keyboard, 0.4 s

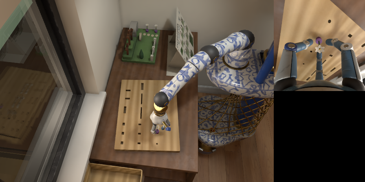R 70 1221 673, -5 100 -5, -100 -5 5, 41, tips 0 -29 147, 25 14 147, -25 14 147. Base. Camera 1299, -3 79 61, 100 4 0

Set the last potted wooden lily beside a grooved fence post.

> f33
